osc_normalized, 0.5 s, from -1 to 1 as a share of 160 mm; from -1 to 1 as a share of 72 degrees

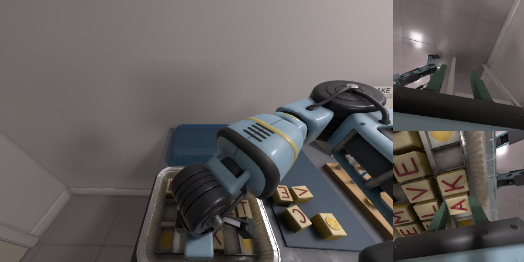R 313 -38 50, 0 0 -100, -98 20 0, 43. L 354 382 159, 1 -1 -100, 98 -19 1, 50. Base. Head -10 38. Camera 220 -16 455, 77 -14 -62, -18 -98 0

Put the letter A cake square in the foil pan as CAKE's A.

[0.000, -0.001, -0.020, 0.000, 0.000, 0.000, 0.01, 0.000, 0.000, 0.000, 0.000, 0.000, 0.000, 0.10, 0.000, 0.000, 0.000, 0.000, 0.000]
